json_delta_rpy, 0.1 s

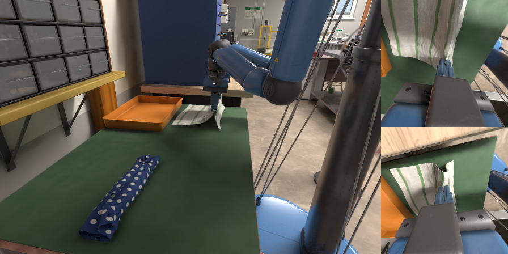R 407 -173 838, 3 1 -100, -97 -23 -3, 2. L 366 -3 838, 3 0 -100, -97 -23 -3, 2. Base. Camera 88 802 1129, 40 -82 -41, -90 -43 -1

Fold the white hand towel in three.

{"right": {"position": {"x": 2.0, "y": 2.0, "z": 22.2}, "rotation": {"roll": 1.0, "pitch": -4.3, "yaw": 0.2}, "grip": 0.06}, "left": {"position": {"x": 1.0, "y": 1.7, "z": 22.0}, "rotation": {"roll": 1.2, "pitch": -4.4, "yaw": 0.1}, "grip": 0.06}}
